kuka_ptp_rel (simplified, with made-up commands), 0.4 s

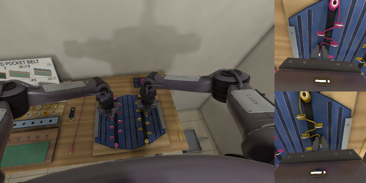R joints 67 24 -101 78 -65 -17 142, 464 -104 873, 1 0 -100, 1 -100 0, 8. L joints 72 24 -110 80 -60 -12 146, 461 114 874, 0 0 -100, 0 -100 0, 8. Torso joints 892. Base. Camera 129 -8 1592, 56 -7 -82, -12 -99 0

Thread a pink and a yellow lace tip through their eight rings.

R: PTP_REL {A1 0.00, A2 0.07, A3 0.02, A4 0.19, A5 -0.05, A6 -0.06, A7 0.11}
R: GRIP(0.2)
L: PTP_REL {A1 -0.05, A2 0.01, A3 -0.02, A4 -0.03, A5 0.05, A6 -0.02, A7 -0.05}
L: GRIP(0.2)
